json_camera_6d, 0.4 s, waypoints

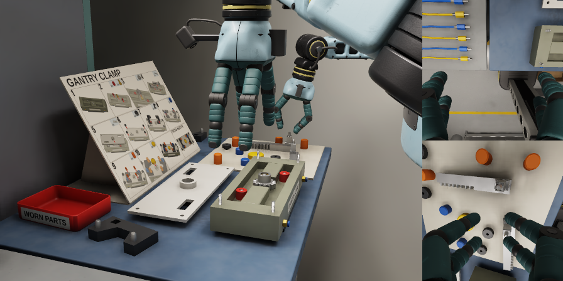R 218 -42 1217, -22 93 28, 95 27 -14, 30, tips 18 -23 131, 19 23 131, -19 22 131, -19 -23 131. L 44 -19 566, 0 96 27, 33 -25 91, 112, tips 19 66 131, 19 -66 131, -19 -66 131, -19 66 131. Base. Camera 370, 0 -96 -26
{"right": {"position": [0.218, -0.042, 1.217], "rotation": [0.208, -0.239, 0.949, 0.953, 0.270, -0.141], "gripper": 0.030, "thumb": [0.018, -0.023, 0.131], "index": [0.019, 0.023, 0.131], "middle": [-0.019, 0.022, 0.131], "ring": [-0.019, -0.023, 0.131]}, "left": {"position": [0.044, -0.019, 0.566], "rotation": [-0.943, -0.086, 0.320, 0.332, -0.251, 0.909], "gripper": 0.112, "thumb": [0.019, 0.066, 0.131], "index": [0.019, -0.066, 0.131], "middle": [-0.019, -0.066, 0.131], "ring": [-0.019, 0.066, 0.131]}, "base": [0.000, 0.000, 0.000]}

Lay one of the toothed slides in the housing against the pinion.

{"right": {"position": [0.228, -0.039, 1.252], "rotation": [0.290, -0.252, 0.923, 0.930, 0.303, -0.209], "gripper": 0.030, "thumb": [0.018, -0.023, 0.131], "index": [0.019, 0.022, 0.131], "middle": [-0.019, 0.023, 0.131], "ring": [-0.019, -0.023, 0.131]}, "left": {"position": [0.043, -0.019, 0.566], "rotation": [-0.943, -0.087, 0.320, 0.332, -0.250, 0.910], "gripper": 0.112, "thumb": [0.019, 0.066, 0.131], "index": [0.019, -0.066, 0.131], "middle": [-0.019, -0.066, 0.131], "ring": [-0.019, 0.066, 0.131]}, "base": [0.000, 0.000, 0.000]}
